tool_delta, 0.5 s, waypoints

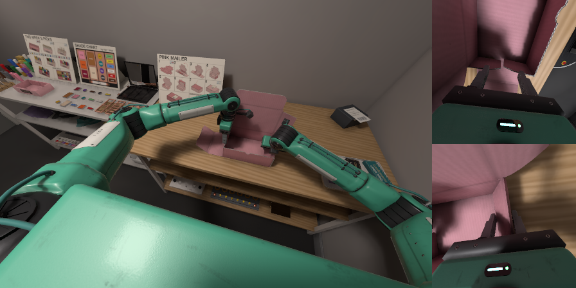R 267 600 448, 9 90 43, 97 3 -25, 35. L 52 555 490, 1 100 -1, -28 -1 -96, 66. Base. Camera 638, 0 78 62, 100 0 0

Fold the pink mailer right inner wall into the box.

R498511506494500498473 L499500512501499500499 B500500500
